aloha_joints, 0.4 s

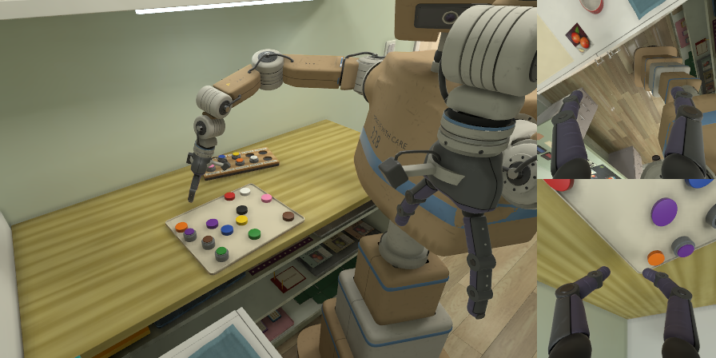R joints 96 24 -113 66 -61 -3 54, 568 -292 94, 33 -6 -94, 17 98 0, 47, tips 0 -32 146, 0 32 147. L joints 11 147 22 132 -58 60 -113, 225 342 370, 0 0 -100, 0 -100 0, 126, tips 0 75 146, 0 -74 147. Torso joints 547. Base. Camera 465 595 661, -13 -84 -52, -98 17 -3
[0.197, 2.558, 0.391, 2.298, -1.019, 1.040, -1.976, 1.00, 0.000, 0.075, 0.146, 0.000, -0.074, 0.147, 1.680, 0.419, -1.975, 1.152, -1.066, -0.055, 0.940, 0.38, 0.000, -0.032, 0.146, 0.000, 0.032, 0.147, 0.547, 0.000, 0.000, 0.000]

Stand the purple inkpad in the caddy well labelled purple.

[0.198, 2.557, 0.391, 2.299, -1.019, 1.040, -1.976, 1.00, 0.000, 0.075, 0.146, 0.000, -0.074, 0.147, 1.613, 0.184, -1.959, 0.970, -1.040, -0.037, 0.903, 0.38, 0.000, -0.032, 0.146, 0.000, 0.032, 0.147, 0.547, 0.000, 0.000, 0.000]
